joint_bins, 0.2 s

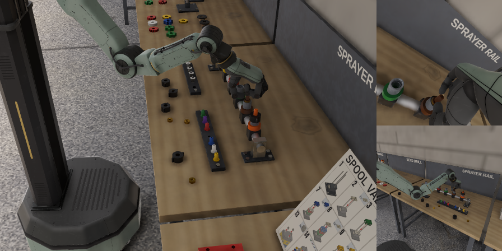R joints 29 39 83 16 -84 -22, 734 -285 924, 6 -2 -100, 100 -7 6, 11, tips 22 34 128, 24 77 130, 8 52 84, -14 48 75. Torso joints 580. Base. Camera 502 -1509 1685, 2 82 -58, 100 -3 -1

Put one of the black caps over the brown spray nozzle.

128 131 132 128 122 130 28 127 126 128 127 130 128 128 128 130 128 128 129 128 128 128 128
